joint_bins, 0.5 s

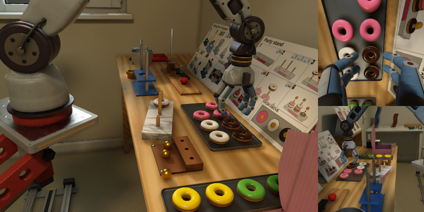R joints 44 40 98 0 42 -4, 704 -410 69, 0 0 -100, 77 -64 0, 56, tips 19 -36 147, 18 36 146, -18 37 147, -18 -36 146. Torso joints 398. Base. Camera -20 -662 402, 72 56 -41, 62 -79 2

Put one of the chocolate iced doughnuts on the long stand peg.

128 141 131 128 110 128 99 127 132 128 128 124 129 128 124 128 128 133 129 128 128 128 128
